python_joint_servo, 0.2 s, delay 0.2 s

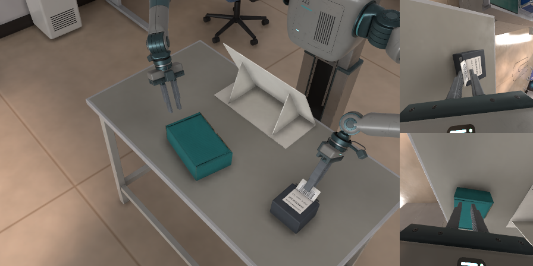R joints 89 52 -102 98 -79 56 -34, 641 -240 139, 11 41 -91, -96 26 0, 27. L joints 84 69 -111 133 -147 61 -11, 550 340 104, 57 -3 -82, 82 -4 57, 21. Torso joints 764. Base. Camera 1396 643 1285, -48 -47 -75, -71 71 1
right.servo_j([1.556, 0.915, -1.776, 1.717, -1.373, 0.978, -0.596])
right.gripper.move(0.027)
left.servo_j([1.466, 1.208, -1.931, 2.326, -2.558, 1.073, -0.189])
left.gripper.move(0.021)
torso.move(0.764)
base.move(0.000, 0.000, 0.000)

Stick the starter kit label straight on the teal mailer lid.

left.servo_j([1.466, 1.208, -1.931, 2.326, -2.555, 1.074, -0.190])
left.gripper.move(0.015)
